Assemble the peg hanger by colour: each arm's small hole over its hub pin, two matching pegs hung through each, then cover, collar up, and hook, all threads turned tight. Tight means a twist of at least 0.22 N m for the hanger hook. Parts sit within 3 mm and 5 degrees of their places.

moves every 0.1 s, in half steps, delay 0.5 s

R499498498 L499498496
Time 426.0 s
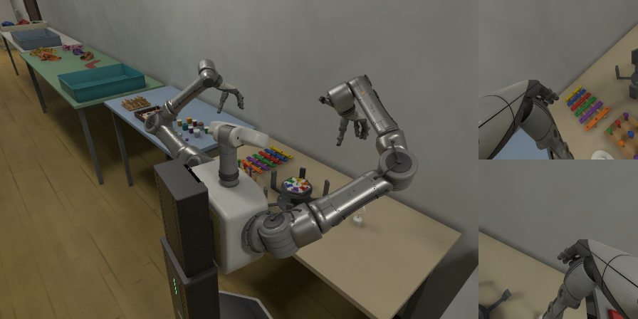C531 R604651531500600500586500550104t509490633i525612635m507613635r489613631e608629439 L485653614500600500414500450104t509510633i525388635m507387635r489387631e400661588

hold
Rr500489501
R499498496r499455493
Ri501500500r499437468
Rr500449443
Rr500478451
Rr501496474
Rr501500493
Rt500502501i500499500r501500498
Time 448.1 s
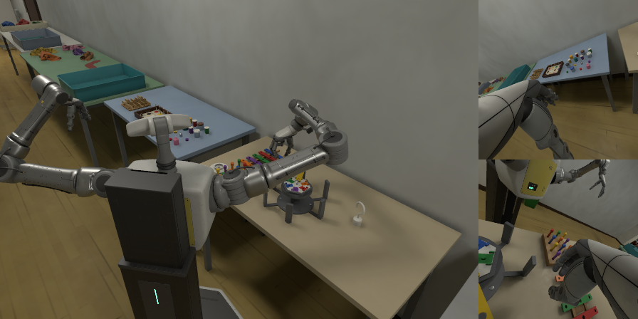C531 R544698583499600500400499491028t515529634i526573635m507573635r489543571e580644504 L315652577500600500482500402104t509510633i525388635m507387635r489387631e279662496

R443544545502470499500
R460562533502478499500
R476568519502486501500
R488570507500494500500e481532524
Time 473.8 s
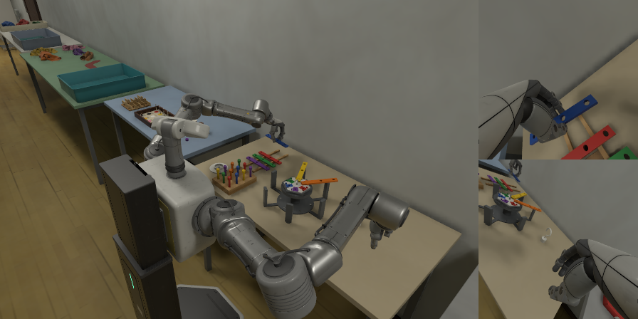C531 R599683425501600501551499586028t515529634i526573635m507573635r489543571e517638350 L546705635501600500418501443017t516465634i525433635m507432634r489456564e435649615

L482500388498564501500t500489497i499506498m500504499r499499499
L482500388498564501500t500490497
L484500388498566501500t500490497m500503499
L484500388498564501500t500491498i499505499
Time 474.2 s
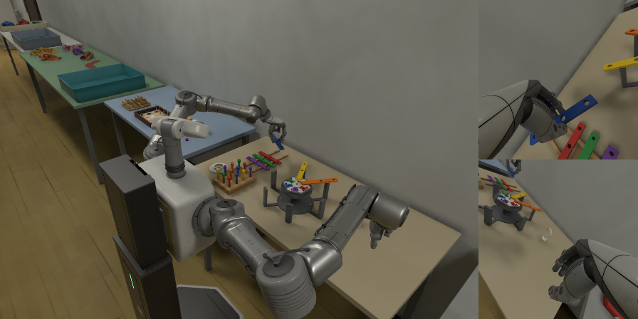C531 R599683425501600501551499586028t515529634i526573635m507573635r489543571e517638350 L543698615500600501402500480017t516466634i526432636m506432635r489455561e430644615

L482500388498564499500t500491498e539512494
L482502388498564499500t500490497e546514492
L482500390498564501500t500491497e555518488
L482502390498564501500t500492498e562518484
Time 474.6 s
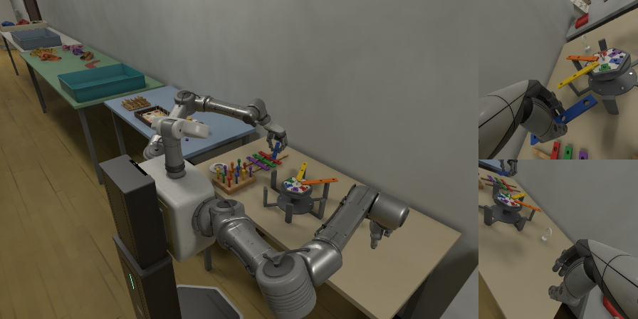C531 R599683425501600501551499586028t515529634i526573635m507573635r489543571e517638350 L540698591500600501404500528018t516466634i526432635m507432635r489454560e429644615

L484500388498564501500t499493498
L485500394498560501500t500491497
L485500407499554502500t500491497
L488510428499542502500t500490497
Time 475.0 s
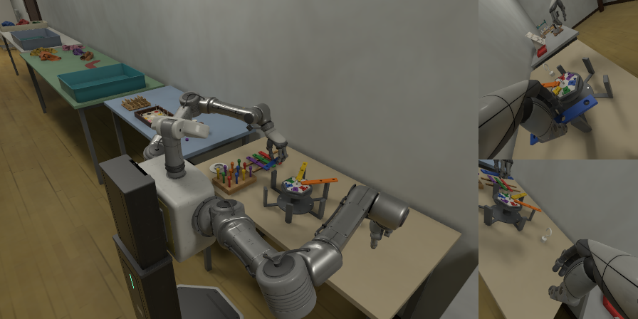C531 R599683425501600501551499586028t515529634i526573635m507573635r489543571e517638350 L537698567501600501428500570018t516466634i526432636m507431635r488454560e436646614

L491524450498530499500t500488497i499507498m500505498
L493532471498518499500t500486496i499508497m500506497
L495530488t500486496e514518495
L497520497t500486496m499506498e507508498
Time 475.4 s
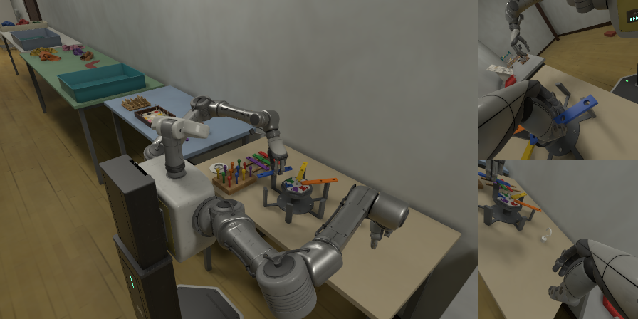C531 R599683425501600501551499586028t515529634i526573635m507573635r489543571e517638350 L534698544500600501467499594018t516466634i526432636m507431635r488454560e450649610

L496508499t500485496
Lt500483495i499509498m499507498
Lt500483495
Lt500485495i498508497
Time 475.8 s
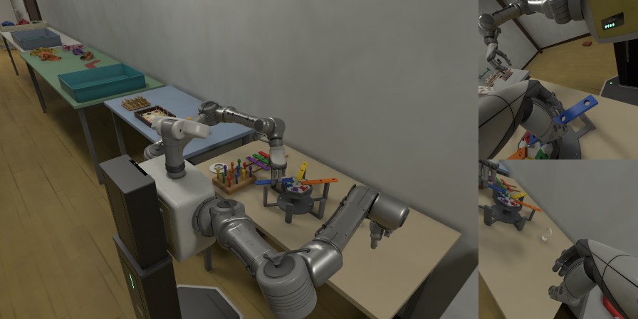C531 R599683425501600501551499586028t515529634i526573635m507573635r489543571e517638350 L533704534500600501486500599017t516466634i526433635m507432635r488454560e459654606

L498500501500498500500t500487497i498507498m500505498
L499506502498494501500t499489497i499506498
L499508502498492499500t499489497m500504498
L498506501t499490497
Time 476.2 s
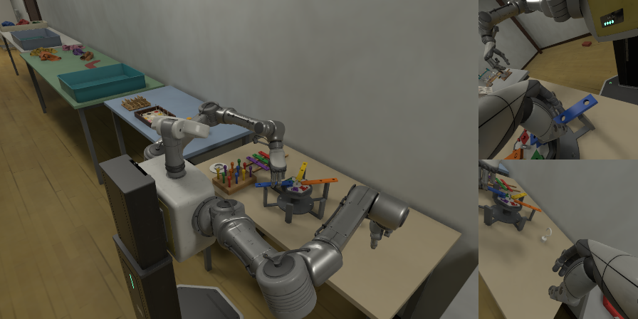C531 R599683425501600501551499586028t515529634i526573635m507573635r489543571e517638350 L533706534500600500486500599017t516465634i526432636m506432635r488454560e459655606

L496504499t499491498i499505499m500503499
L497504497t499491498
Lt499491498
L499500498t499492498
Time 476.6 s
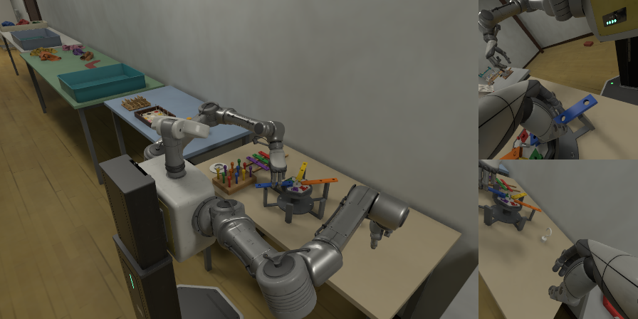C531 R599683425501600501551499586028t515529634i526573635m507573635r489543571e517638350 L533707534500600499483501599018t516466634i526432636m506432635r488454560e459655606

Lt499494498i499504499m500502499r500500501
L498500499t499495499
L498500501t498495499i500503499m500501500r501501502
L497502503t499494498i500504499m500502500r501501502
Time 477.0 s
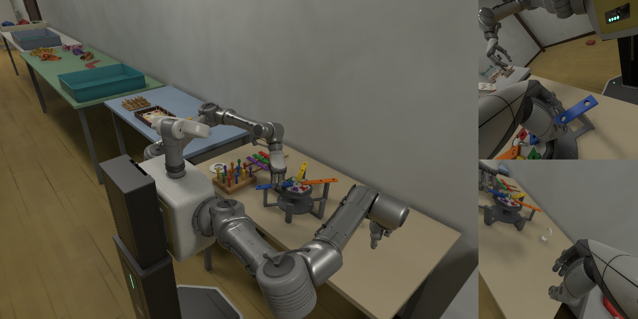C531 R599683425501600501551499586028t515529634i526573635m507573635r489543571e517638350 L533708534500600499482501598018t516466635i526432636m506431635r488454560e458656607

L497502503500502500500t499493498
L497504503500506500500t498495498
Lt499494498m500503499
Lt499493498
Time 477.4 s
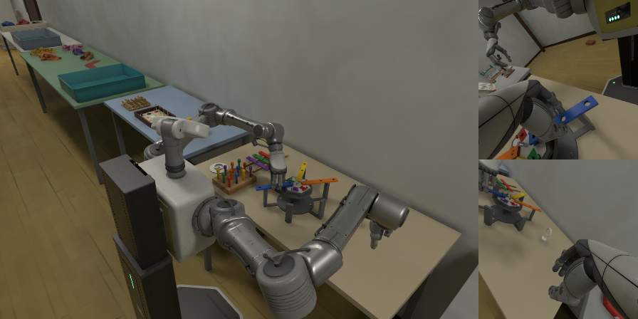C531 R599683425501600501551499586028t515529634i526573635m507573635r489543571e517638350 L533708533500600499482501598019t516467635i526432636m507432635r488454561e459656607

L496500501t499490497i499505498m500504498r500499499
Lt499489497i499506498m500505498
Lt499488497r500499498
Lt499486496i499507498m500506498
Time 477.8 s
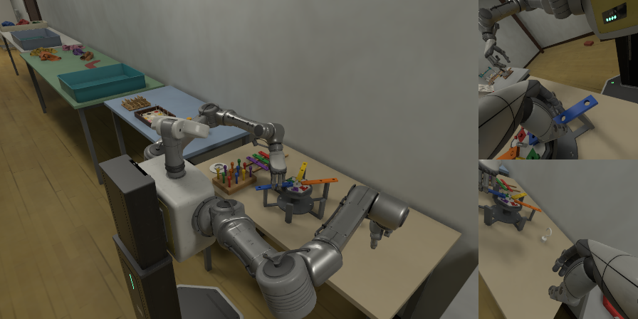C531 R599683425501600501551499586028t515529634i526573635m507573635r489543571e517638350 L533709534500600499485501599019t516467634i526432636m507431635r489455563e459657607

Lt499485496
Lt500493498i499504499m500503499
Lt500501500i499500500m499500500r500500501
Li500499500m500499500
Lt500501500m500499500
Li500499500m500499500
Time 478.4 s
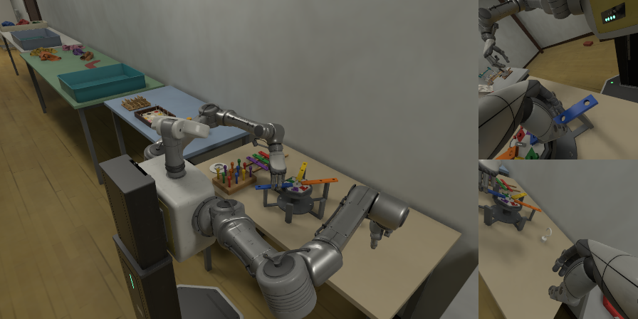C531 R599683425501600501551499586028t515529634i526573635m507573635r489543571e517638350 L533709534500600499485501599018t516466634i526433635m507432635r489453561e459657607

Lt500501500i500499500m500498500
Lt499504500i500496500m500496500
Lt499503500i500497500m500497500
Li500497500r500502503
Lr500503506
L498492499t500501500r500502507
L498482499r500501506
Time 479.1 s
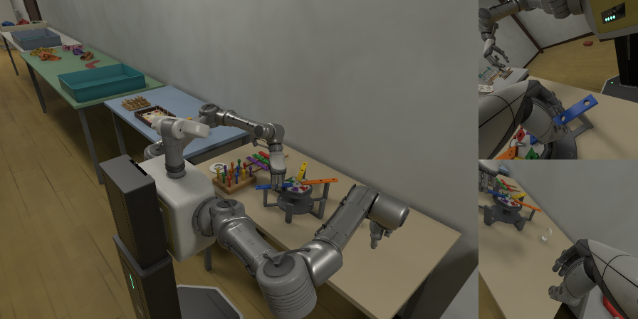C531 R599683425501600501551499586028t515529634i526573635m507573635r489543571e517638350 L533709534500600499485501599022t515468634i526430636m507429635r489453561e459657607

L497468503
L498452508500496500500r500500502
L499452518500488500500e485468502
L499468535500478500500
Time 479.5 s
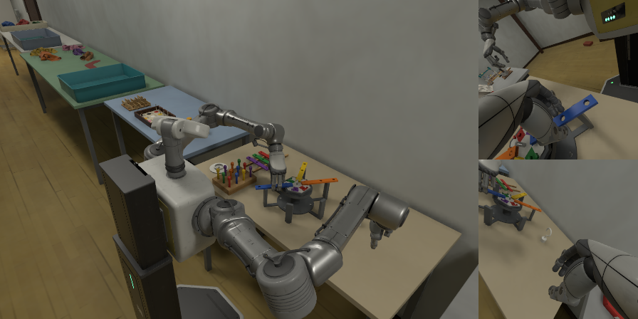C531 R599683425501600501551499586028t515529634i526573635m507573635r489543571e517638350 L533709534500600499485501599028t515471634i526427636m507427635r489456566e459657607

L500482556500466500500
L501494575500456500500
L501498587500448500500
L501498596500442500500e434482522
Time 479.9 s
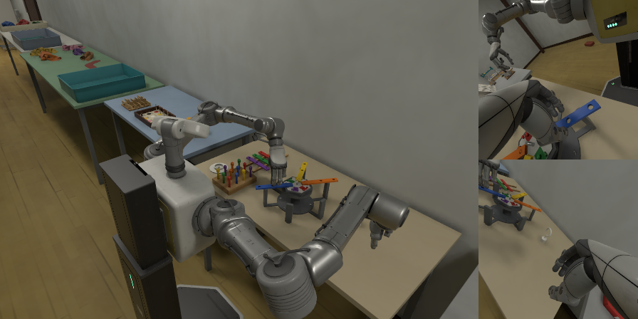C531 R599683425501600501551499586028t515529634i526573635m507573635r489543571e517638350 L533702535500600499482501598029t515472634i526427636m507427635r489456571e458654607

L501498596500440500500e435478518
L501498596501440498500e441480513
L503498598502440499500e448482509
L503500598502440499500e455486507
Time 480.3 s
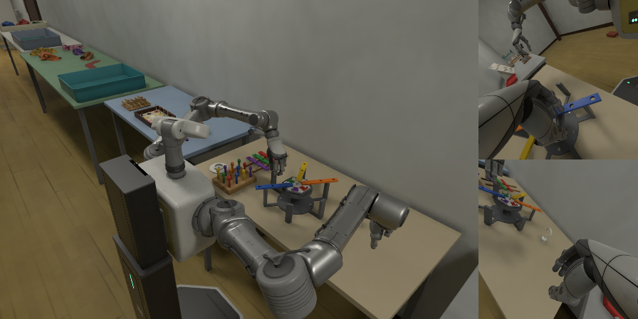C531 R599683425501600501551499586028t515529634i526573635m507573635r489543571e517638350 L534699549500600499456500590029t515472634i526427636m507427635r489456571e449650611

L503500596502440499500e464488505
L503498598502440501500e472492503
L503498598502440501500e477494502
L503498596502440499500
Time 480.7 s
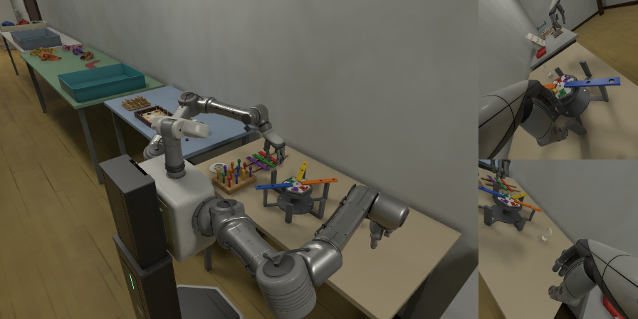C531 R599683425501600501551499586028t515529634i526573635m507573635r489543571e517638350 L534699570500600499420501561029t515472634i526427636m507427635r489456571e434645615

L503498598502440499500
L503500598502440501500
L503504596502440501500
L504510594502442499500
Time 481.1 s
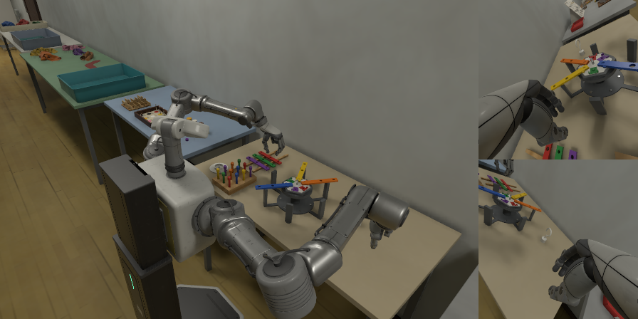C531 R599683425501600501551499586028t515529634i526573635m507573635r489543571e517638350 L535699592500600499402500519029t515472634i526427636m507427635r489456571e425643616

L503526583502448499500e523512500
L503548567502458501500
L502564546502472501500
L499572527502482501500
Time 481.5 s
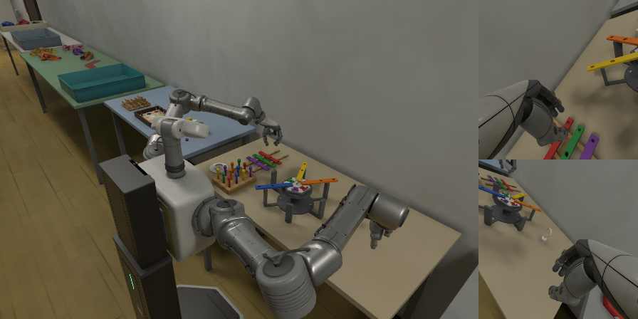C531 R599683425501600501551499586028t515529634i526573635m507573635r489543571e517638350 L536699613500600499404500474029t515472634i526427636m507427635r489456571e423643616

L499572512
L499568504502496499500
L498554501
L496538501
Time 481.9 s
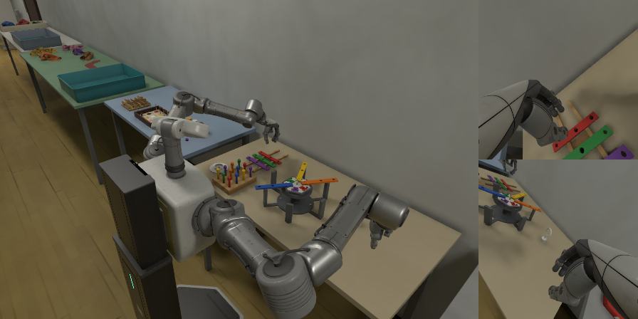C531 R599683425501600501551499586028t515529634i526573635m507573635r489543571e517638350 L537706630500600499419499442029t515472634i526427636m507427635r489456571e426646616

L498522499e506508500
hold
L498498499
hold
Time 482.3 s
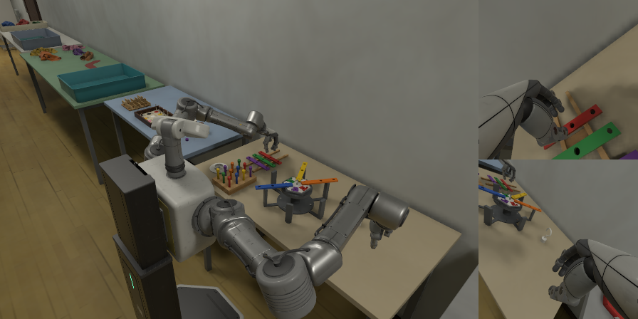C531 R599683425501600501551499586028t515529634i526573635m507573635r489543571e517638350 L537722633500600500423500436029t515472634i526427636m507427635r489456571e429655618

hold
L498504499
L498512499
L496518499
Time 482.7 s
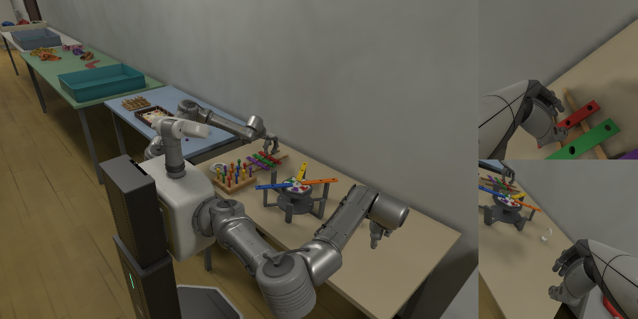C531 R599683425501600501551499586028t515529634i526573635m507573635r489543571e517638350 L538726633500600500423500436029t515472634i526427636m507427635r489456571e429657618

L496522499
L498520499
L498514501
hold
hold
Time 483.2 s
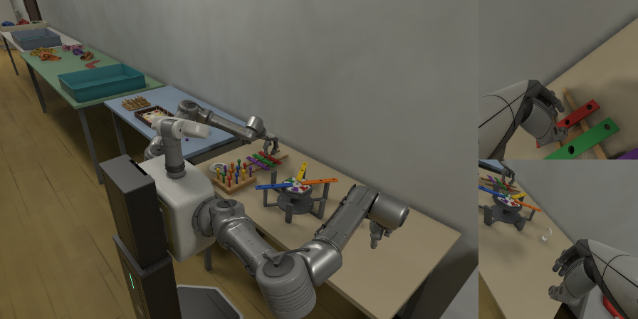C531 R599683425501600501551499586028t515529634i526573635m507573635r489543571e517638350 L538727633500600500423500436029t515472634i526427636m507427635r489456571e429658618

L498498499
hold
Lt500498500i499502500m500502500
Lt501495500i499506500m500505500
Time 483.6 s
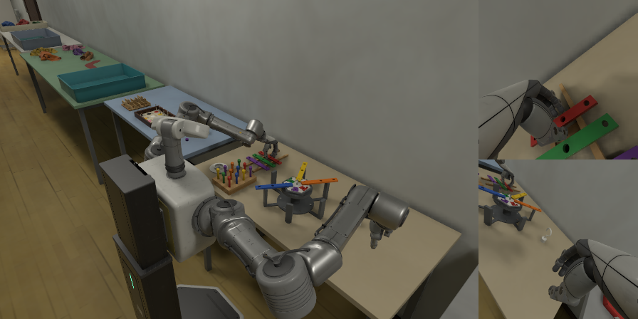C531 R599683425501600501551499586028t515529634i526573635m507573635r489543571e517638350 L537732633500600500423500436029t515472634i526427636m507427635r489456571e430661618

Lm500505500
Lt501496500i500504500m500504500
Lt501492498i500504499m500504499
Lt502481494i499509497m500508496r500500497
Lt502476491i498512495m499511494
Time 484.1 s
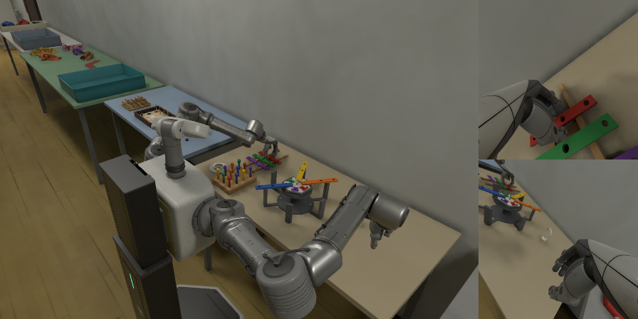C531 R599683425501600501551499586028t515529634i526573635m507573635r489543571e517638350 L538732633500600500423500436027t515471634i526428636m507428635r489456571e430661618

L496488499t502480493i498510496m499509496r500500497
L496472499t501481494i499511497m499510497r500500497
L498448499t501480494r500500497
L498428499t501481494m500510496r500500497
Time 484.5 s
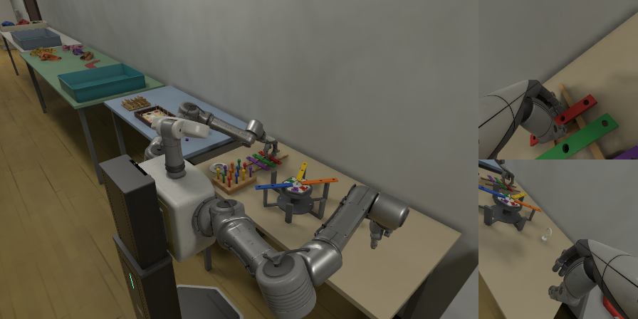C531 R599683425501600501551499586028t515529634i526573635m507573635r489543571e517638350 L538732633500600500423500436018t516467634i526432636m507432635r489456571e430661618

L500408492t501482494i498510497m500509496r500499497e500448492
L505400483t501486496i498507498m500507497r500499497e507442488
L511406459t500488497i499506498m499505498r500499497
L518424434t500490497i499505498
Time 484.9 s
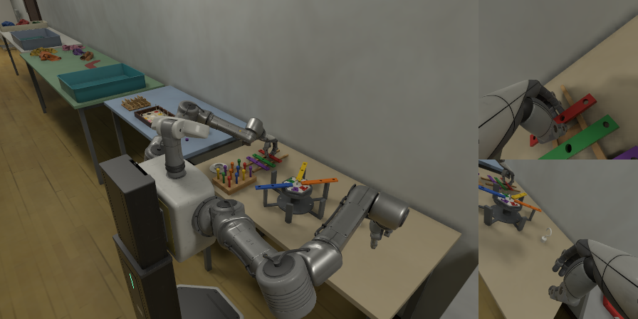C531 R599683425501600501551499586028t515529634i526573635m507573635r489543571e517638350 L537728633500600500423500436017t516466634i526433635m506433635r489456566e429659618

L527446416t500491497m500504498r500499498
L530472404499502502500t500491498i499504499
L531488399t500489497i499505499r500499499e553486481
L532494397t501485496i499507498m499506498e556484478
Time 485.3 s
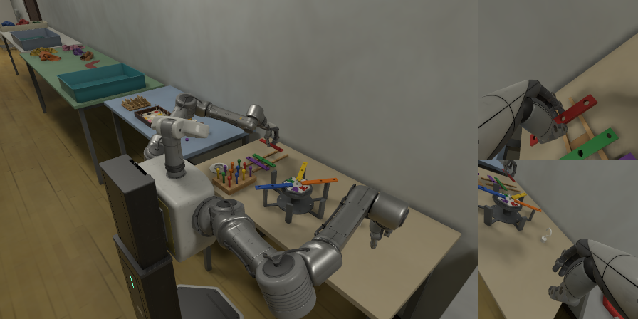C531 R599683425501600501551499586028t515529634i526573635m507573635r489543571e517638350 L538708630501600500423501436017t516466634i525433636m507433635r489455563e428649617

L530498396t501486496e561490475
L529500398t501486496i499508498e561494473
L530500396498502499500t500487496e565492468
L532498397t500488497i499507498m500506498
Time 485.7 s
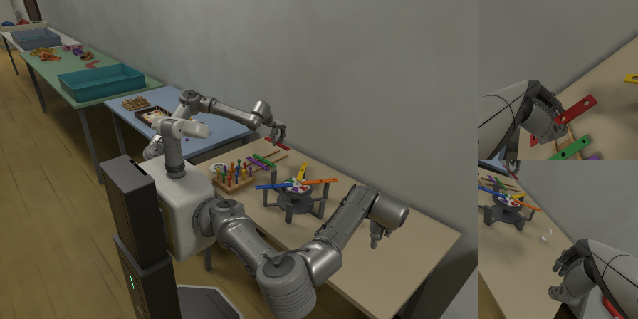C531 R599683425501600501551499586028t515529634i526573635m507573635r489543571e517638350 L545699611500600500422500437018t516467634i525433635m507433635r489454560e435643614

L530498396t500488497
L530498396t500489497i499506498m500505498
L531498399t500490497e570492448
L531498399t500491498i500505499m500504499e569490442
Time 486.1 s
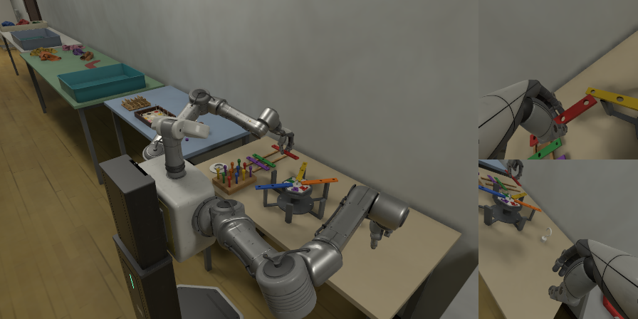C531 R599683425501600500551499586028t515529634i526573635m507573635r489543571e517638350 L552699588500600500422500437017t516466634i525433636m506433635r489454560e447640608

L530496396t500491498e568494438
L530498396500502500500t500491498e565500437
L529498398t500492498i499504499m500503499e562500432
L529498398t500494499i499503499r500500501e559500427
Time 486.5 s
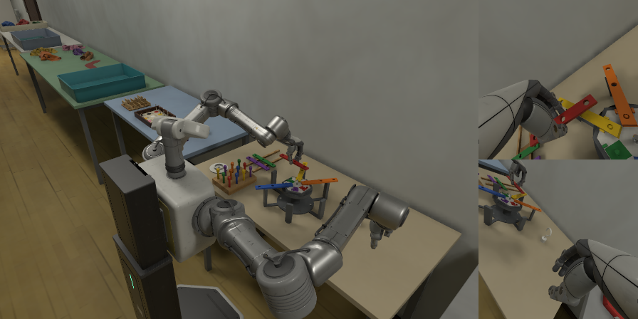C531 R599683425501600500551499586028t515529634i526573635m507573635r489543571e517638350 L560699565500600500422500438018t516467634i525433635m507433635r489454560e462639600

L528496402t499495499m500502499r500501502e555502426
L526502410t499496499i500502499r500501503e550508429
L520514433t499496499m500501499r500501504e538512444
L512528456499502498500t499497499i500501500r500501504
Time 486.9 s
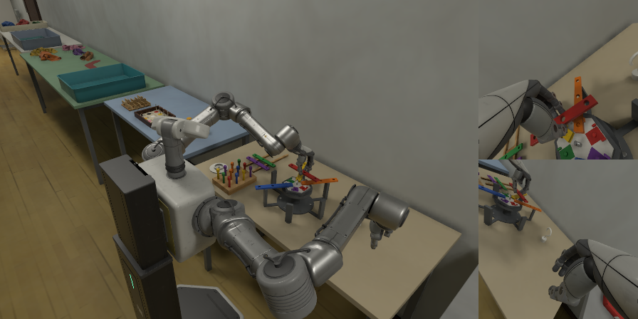C531 R599683425501600500551499586028t515529634i526573635m507573635r489543571e517638350 L567699542499600500421499438018t516467634i526433636m507433636r489454560e477637586

L504530478t500495498i500502499
L498526493t500493498i499503499m500503499r500500501
L498514499t500491498i499505499m500504499r500499498
Lt500487497i499507498m500506498
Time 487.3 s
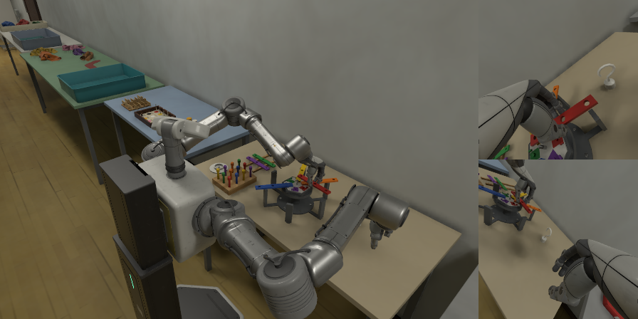C531 R599683425501600501551499586028t515529634i526573635m507573635r489543571e517638350 L574699521499600500421499438019t515468635i526433636m507433636r489455563e489637571

Lt501484495i499508497m499507497r500499497
Lt500486496i499507498r500499497
L496498501500498500500t500488497i499506499m500505498
L495502503502494499500t500489497m500505498
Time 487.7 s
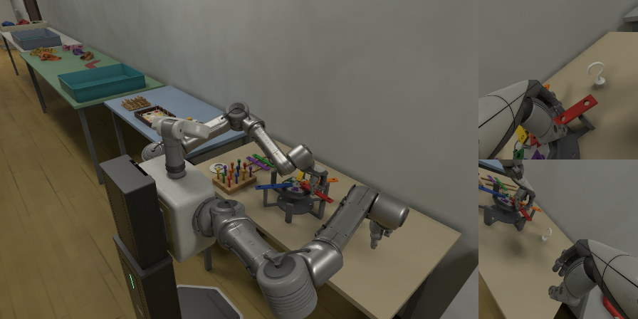C531 R599683425501600500551499586028t515529634i526573635m507573635r489543571e517638350 L575706517500600500421500439019t516467634i525433635m507432635r489455566e493641566

L497506503502492499500t500489497i499506498r500500499
L498508501500494500500t500491497i499505498m500504498
L498506499t500492498i499504498m500503499
L498502499t500492498
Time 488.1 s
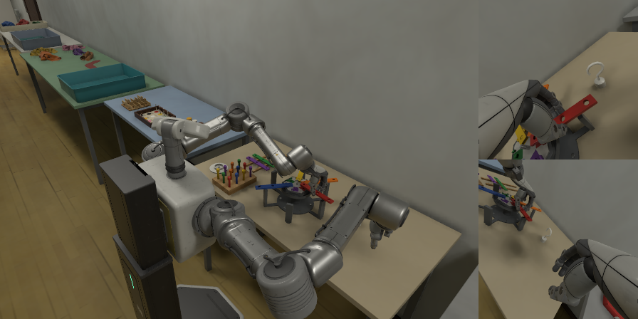C531 R599683425501600501551499586028t515529634i526573635m507573635r489543571e517638350 L576706517500600500421500439017t516466634i526433635m507433635r489454562e493641566

L498500501t500489497i499505499m499505499
L499500504t500486496i499507498m499506498
Lt500485496
L498500501t500486496
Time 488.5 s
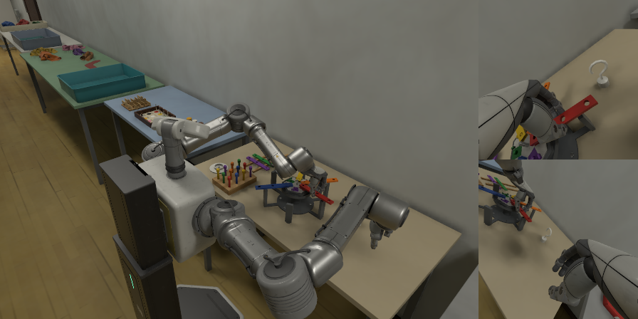C531 R599683425501600501551499586028t515529634i526573635m507573635r489543571e517638350 L576708517500600500424500435018t516467634i525433635m507433635r489454561e493642565

L496502499t500488497
Lt500488497i500506498m500505498
L494500498t500489497
L494502498501504498500t500489497m500504498
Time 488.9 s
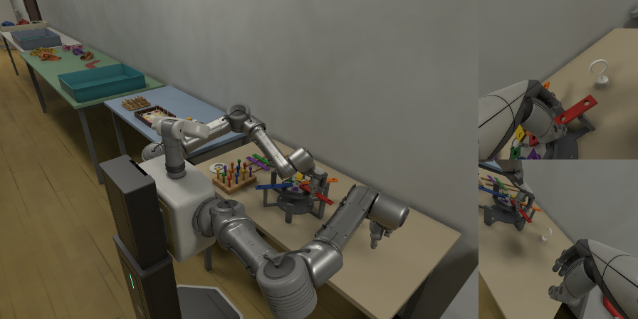C531 R599683425501600501551499586028t515529634i526573635m507573635r489543571e517638350 L576708518500600500424500435018t516467634i525433635m507433635r489454560e494642565

L494502498501506498500t500490497
L496500499500504500500t500490497i499505499
L498500501t500489497
Lt500488496i499506498m500505498
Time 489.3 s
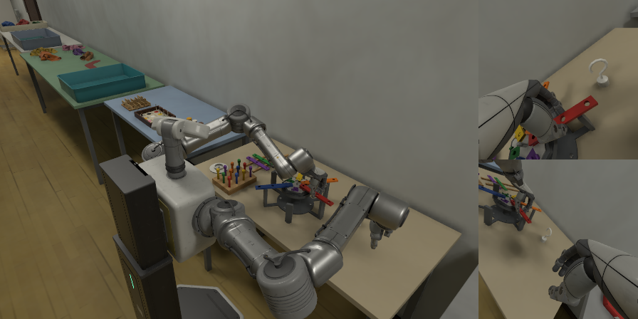C531 R599683425501600501551499586028t515529634i526573635m507573635r489543571e517638350 L576709518500600500424500435018t516467634i526433635m507433635r489454560e494643565

Lt500487496
Lt500488496
Lt500486496i499507498m499506498
Lt500488497i499506498m500505498
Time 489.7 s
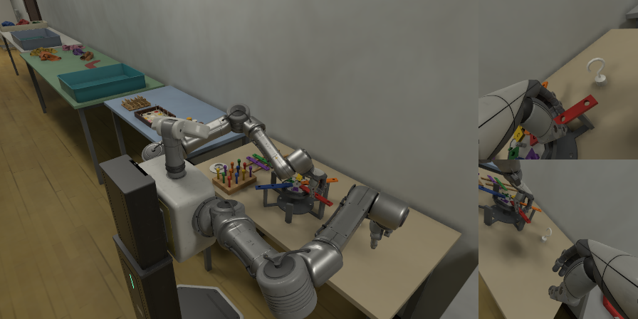C531 R599683425501600501551499586028t515529634i526573635m507573635r489543571e517638350 L575709517501600500422501437018t516467634i526433635m507433635r489454560e493643566

Lt500496499i500502499m500502499
Lt500501500i500499500m500499500
hold
Lt500501500i500499500m500499500
Li500499500m500499500
Lt500503500i500497500m500497500
Li500497500m500497500
Li500497500m500497500r500501502
Li500498500r500502505
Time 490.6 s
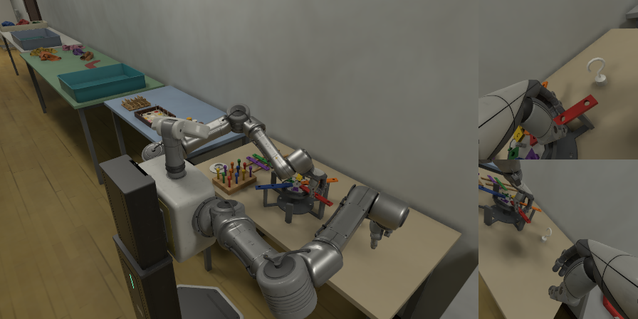C531 R599683425501600501551499586028t515529634i526573635m507573635r489543571e517638350 L575709517501600500422501437021t515469634i526432635m507431635r489454560e493643566

L498496499r500503507
L498486499r500501506
L496474501r500500505
L494456507e492474500
L489446518r500500502e486466507
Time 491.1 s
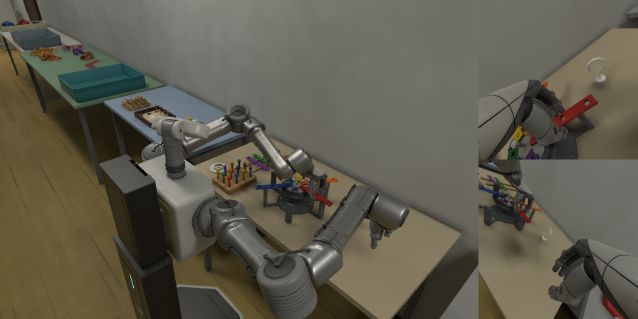C531 R599683425501600501551499586028t515529634i526573635m507573635r489543571e517638350 L575710517500600500422501437027t515471634i526428635m507428635r489455562e493643566

L479458540
L470478565
L462492587r500500501
L455496598e445498574
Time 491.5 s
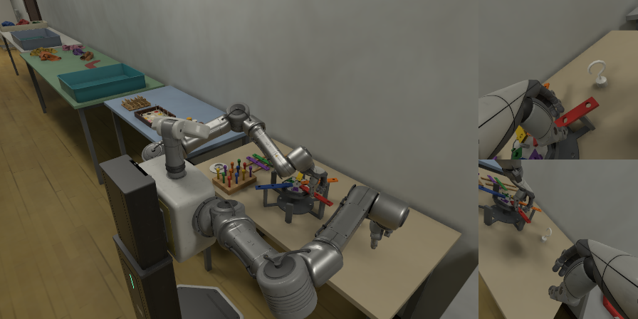C531 R599683425501600501551499586028t515529634i526573635m507573635r489543571e517638350 L575706518501600500422501437028t515471634i526427635m507427635r489456570e493642566

L455498600e440498571
L455498600e436502570
L455498600e435506565
L454498602e432504561
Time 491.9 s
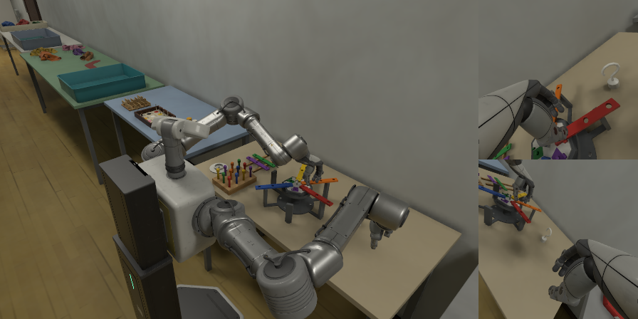C531 R599683425501600501551499586028t515529634i526573635m507573635r489543571e517638350 L571699528501600500422501437028t515471634i526427635m507427635r489456571e487637573

L454500602499498502500e429506556
L454498602e428508551
L454498602e426508546
L455498600e427508541
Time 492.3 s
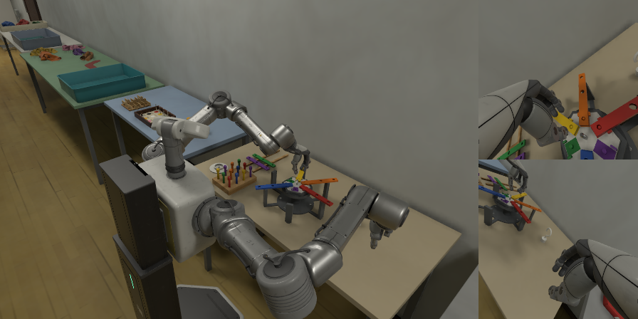C531 R599683425501600501551499586028t515529634i526573635m507573635r489543571e517638350 L561698550501600500422501437028t515471634i526427635m507427635r489456572e473636590

L455500600e428512537
L454498602e428506530
L454498602
L455498600
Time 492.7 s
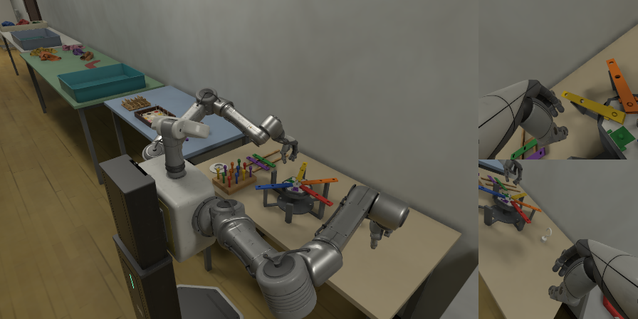C531 R599683425501600501551499586028t515529634i526573635m507573635r489543571e517638350 L551698573500600500422500437028t515471634i526427635m507427635r489456572e457638603

L455506598
L459514592
L464532579e460518512
L470550566
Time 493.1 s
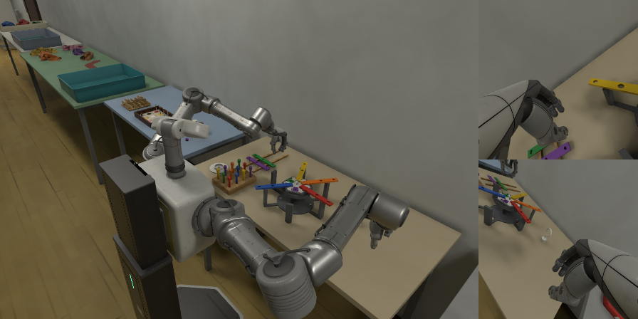C531 R599683425501600501551499586028t515529634i526573635m507573635r489543571e517638350 L542699595500600500422500437028t515471634i526427635m507427635r489456572e439639611

L477564548
L484570529500498500500
L490572514
L495566505
